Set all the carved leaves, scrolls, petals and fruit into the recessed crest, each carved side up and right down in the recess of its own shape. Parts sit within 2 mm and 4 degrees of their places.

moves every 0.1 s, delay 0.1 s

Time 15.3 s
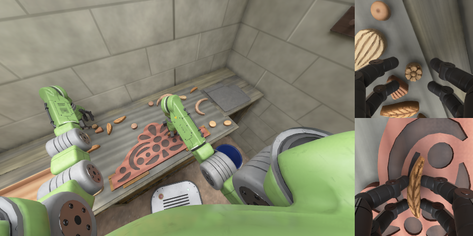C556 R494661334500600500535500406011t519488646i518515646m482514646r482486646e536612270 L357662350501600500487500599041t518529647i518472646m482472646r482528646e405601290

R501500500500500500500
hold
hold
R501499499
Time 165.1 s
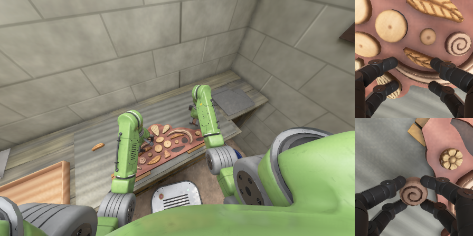C556 R528665353501600501469501405018t519483645i518516645m482516645r482483646e542616276 L447663316501600500449500414042t519529646i518471646m482471646r482529646e448627246

R484501474499483501500i503487495m503488495r503512495 L436499514500473501500
R484500474499483501500i503487495m503488496r503512496 L435499509501473501500
R485499474500483500500i503487495m503488496r503512496 L435499504501472502500
R485500474500483500500i503487495m503488496r503512496 L434500499500472502500
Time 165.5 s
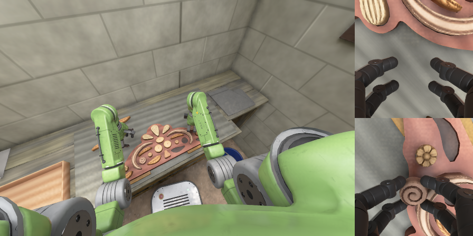C556 R521665341500600500495500400018t519483645i518516645m482516645r482483646e542616267 L418663322501600500489500401042t519529646i518471646m482471646r482529646e441627255

R485500474499484500500i503487495m503488495r503512496 L436501496500473501500
R486500477499485500500i503487495m503488495r503512496 L442501495501475501500
R489501480500487500500i503487495m503488495r503512496 L450502494501478501500
R491500484500490500500i503487495m503488496r503512496 L460501495500483501500
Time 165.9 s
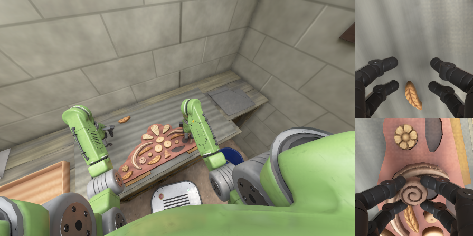C556 R515665331500600500519500402018t519483645i518516645m482516645r482483646e544616260 L392664320501600500528500404042t519529646i518471646m482471646r482529646e431628261

R494500488499492500500i503487495m503488496r503512496 L471500496500488501500
R497500492499495501500i503487495m503488496r503512496 L482500497500492501500
R498500495500497501500i503487495m503488495r503512496 L490500498500495501500
Ri503487495m503488495r503512496 L495499499
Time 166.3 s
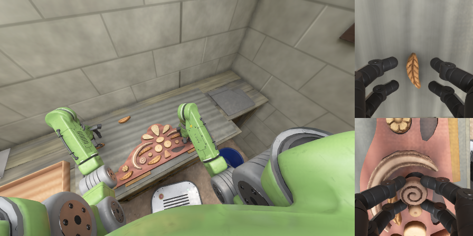C556 R512665326500600500529500404018t519483645i518516645m482516645r482483646e545616258 L380665319501600500544499410042t519529646i518471646m482471646r482529646e426628263

Ri503487495m503488495r503512496 L499499499500499501500
Ri503487495m503488495r503512495 L501499500
Ri503487495m503488495r503512495
Ri503487495m503488496r503512496
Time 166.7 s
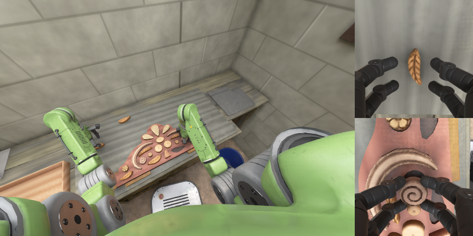C556 R512665326500600500530500405018t519483645i518516645m482516645r482483646e545616258 L379665319500600500545500411042t519529646i518471646m482471646r482529646e425628263

Ri503487495m503488495r503512496
Ri503487495m503488495r503512496 L502499499
R502500499i503487495m503488495r503512496 L502498499
Ri503487495m503488496r503512496
Ri503487495m503488496r503512496
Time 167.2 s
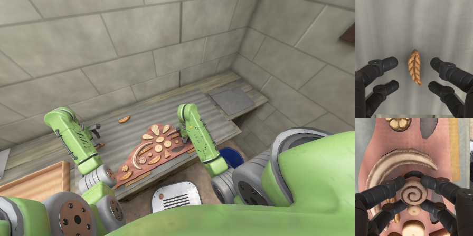C556 R512665326500600500530500405018t519483645i518516645m482516645r482482646e545616257 L379665319500600500545500411042t519529646i518471646m482471646r482529646e426628263

Ri503487495m503488496r503512496
Ri503487495m503488495r503512496
R501502499500501500500i503487495m503488495r503512496 L501503499t500496500i500505500m500505500r500496500
R502505498500502500500i503487495m503488495r503512496 L502510499
R502508498500502500500i503487495m503488495r503512496e500508500 L502514499t500496500r500496500e503505496
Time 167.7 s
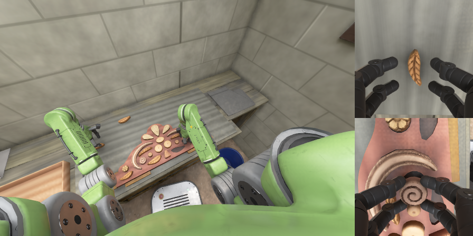C556 R512666326500600500529500404018t519483645i518516645m482516645r482482646e545616257 L380666319500600500545500411038t519527646i518473646m482473646r482528646e426629263

R501509499500502500500i503487495m503488496r503512496e500511500 L501515499t500499500e502500498
R501508499i503487495m503488496r503512496e500508500 L501514499t500495499i500507498m500507498r500493498
R501507499i503487495m503488496r503512496 L501513499t499500500i500501500m500501500r500499500
R501505499i503487495m503488495r503512496 L501510499t500496499i500506499m500506499r500494499
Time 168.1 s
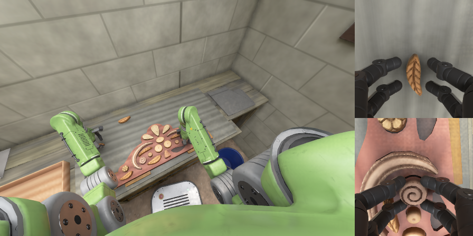C556 R512669326500600500527500404018t519483645i518516645m482516645r482482646e545619257 L380672319500600500545500411029t519523646i518478646m482478646r482523645e427630261

R501503499i503487495m503488495r503512496 L501506499t500501501i500498501m500498501r500501501
R501502499i503487495m503488495r503512496 L501504499
Ri503487495m503488496r503513496
Ri503487495m503488496r503513496
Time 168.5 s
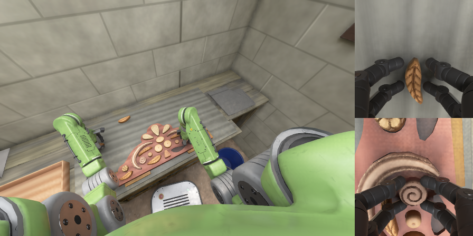C556 R512671326500600500527500404018t519482645i518516645m482516645r482482646e545620257 L380675319500600500545500411030t519523647i518478646m482478646r482522646e427631261

Ri503487495m503488496r503513496
Ri503487495m503488495r503513495
R501500499t499504499i502493498m502494498r502506498 Lt500494500i500504500m500504500r500496500
R501501499t500499500i500499500m500499500r500501500 L501500499
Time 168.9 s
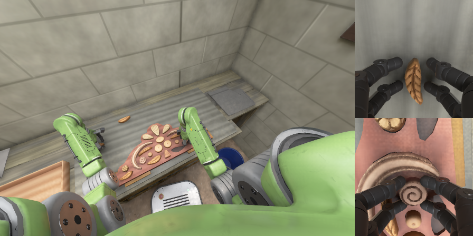C556 R512671326500600500527500404018t519482646i518516645m482516645r482482646e545620257 L380675319500600500545500411029t519522647i518477646m482478646r482522646e427631261

Ri500501500m500501500r500499500 Lt500494500i500505500m500504500r500496500
Rt500499500i500502500m500502500r500498500 Lt500494500i500505500m500504500r500496500
Rt500498500i500502500m500502500r500498500 Lt500495500i500504500m500504500r500496500
Rt500497500i500503500m500503500r500497500 Lt500494500i500505500m500505500r500496500
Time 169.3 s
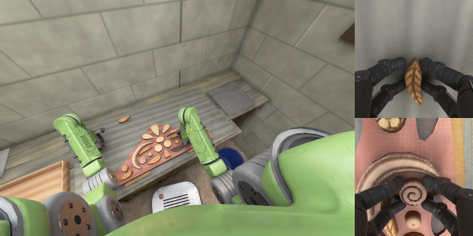C556 R512671326500600500527500404023t519480646i518519645m482519645r482481646e545620257 L380675319500600500545500411015t519514647i518483646m482482647r482518646e427631261

Rt500497500i500503500m500503500r500496500 Lt500494500i500505500m500499500r500501500
Lt500497500i500505500m500499500
Rt500500499i500503500m500501500r500496501 Lt500500499i500505500
Rt500501500 Lt500496498i500505498m500509498r500493498
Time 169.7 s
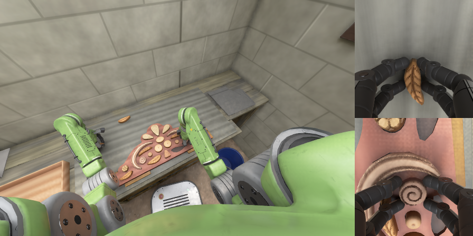C556 R512671326500600500527500404027t519477646i518520645m482521645r482478646e545620257 L380675319500600500545500411008t519511647i518487647m482481647r482519647e427631261

Lt500491496i500510495m500513495r500487496
Ri500502500 Li500508496m500512496r500488496
R501495500 L500495499t500492497i500509496m500512496r500488496
R501486500 L500488499m500513496r500487496
